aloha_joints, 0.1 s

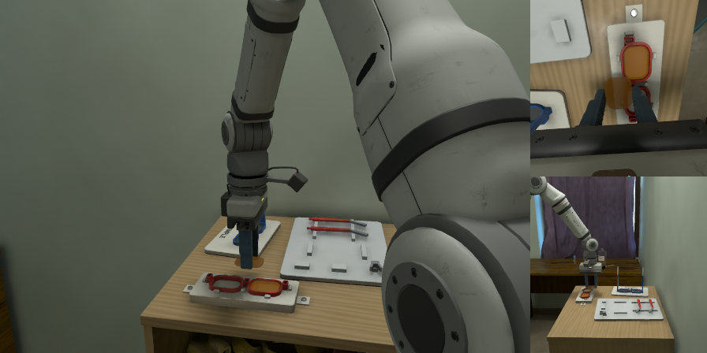R joints 12 36 109 -1 35 -59, 557 -109 962, 0 -1 -100, -74 68 0, 36. Torso joints 597. Base. Camera -61 241 1310, 82 -51 -27, -53 -85 0
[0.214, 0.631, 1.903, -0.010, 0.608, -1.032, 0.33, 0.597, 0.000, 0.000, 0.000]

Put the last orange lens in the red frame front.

[0.140, 0.625, 1.922, 0.006, 0.596, -0.969, 0.28, 0.597, 0.000, 0.000, 0.000]
